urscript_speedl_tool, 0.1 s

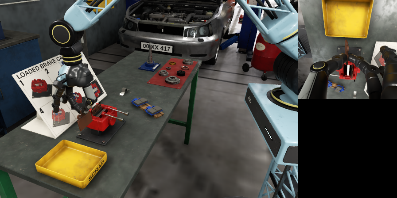R -235 442 717, 4 100 -1, -93 4 38, 0, tips 0 -11 175, 30 95 176, 0 10 178, -30 105 171. Base. Camera 620, 1 48 87, 100 -2 0

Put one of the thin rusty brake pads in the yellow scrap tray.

speedl(in_tool([0.210, 0.038, 0.097, 0.18, -0.04, 0.01]), a=5)
rq_move(254)
set_thumb([0.000, 0.000, 0.000])
set_index([0.000, 0.000, 0.000])
set_middle([0.000, 0.000, 0.000])
set_ring([0.000, -0.008, 0.010])
set_base([0.000, 0.000, 0.00])
